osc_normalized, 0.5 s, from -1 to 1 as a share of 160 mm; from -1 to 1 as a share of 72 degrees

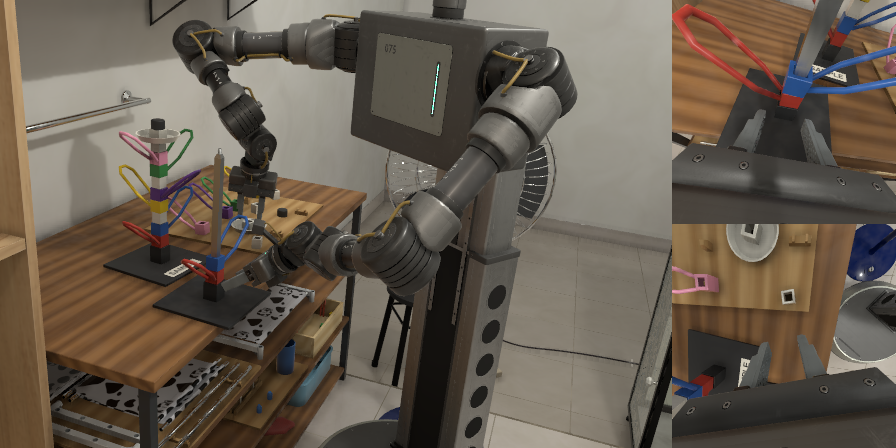R 255 -396 125, -7 -23 -97, -79 60 -9, 37. L 405 -183 69, 44 -69 -58, -84 -54 -1, 50. Base. Camera 1026 981 703, -57 -75 -35, -81 58 8

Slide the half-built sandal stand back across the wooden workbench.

[0.000, 0.000, 0.000, 0.000, 0.000, 0.000, 0.32, 0.117, -0.244, -0.178, 0.000, 0.000, 0.000, 0.09, 0.000, 0.000, 0.000]
